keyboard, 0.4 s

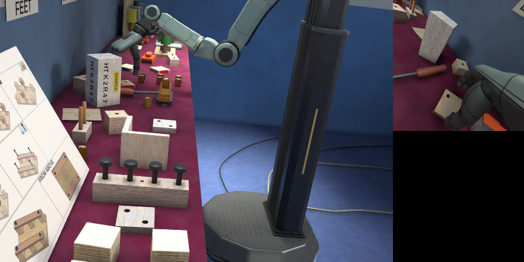R -253 415 1691, 0 100 0, -85 0 -53, 85, tips 19 4 149, 27 108 150, 5 109 150, -16 109 145. Base. Camera 478, 4 35 94, 99 -11 0

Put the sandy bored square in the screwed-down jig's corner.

> d3 f28 w4 q1
